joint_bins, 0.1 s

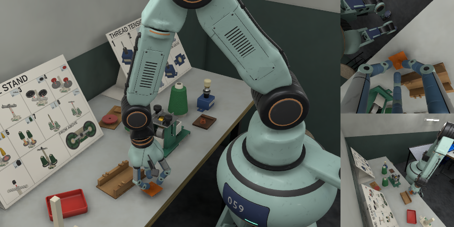R joints 43 27 134 -4 22 18, 179 -235 41, -20 2 -98, 53 -84 -13, 25, tips 0 -21 147, 18 10 147, -18 10 147. Torso joints 277. Base. Camera 806 410 808, -63 -58 -52, -69 72 3

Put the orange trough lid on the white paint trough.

128 130 128 128 126 129 35 128 129 129 129 129 130 127 129 130 128 128 128 128
